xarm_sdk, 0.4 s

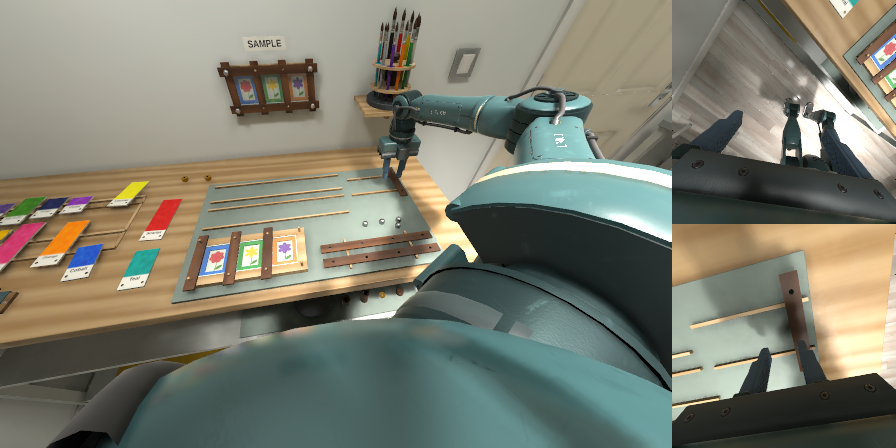R 436 -579 921, 0 0 -100, -50 -86 0, 37. L 331 251 1129, 0 0 -100, 0 -100 0, 110. Base. Head -40 48. Camera 90 -51 1350, 51 -43 -74, -64 -77 0
right.set_servo_cartesian([436.3, -578.6, 921.3, -180.0, 0.1, -30.3])
right.set_gripper_position(286)
left.set_servo_cartesian([331.4, 251.2, 1129.3, 179.9, -0.1, 0.1])
left.set_gripper_position(850)
base.move(0.0, 0.0, 0.0)
head.move(-40.0, 47.9)

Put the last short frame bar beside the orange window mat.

right.set_servo_cartesian([435.9, -612.1, 906.7, -180.1, -0.2, -30.3])
left.set_servo_cartesian([331.6, 251.1, 1128.8, 180.0, 0.0, 0.1])
base.move(0.1, 0.2, 0.0)
head.move(-39.8, 47.8)
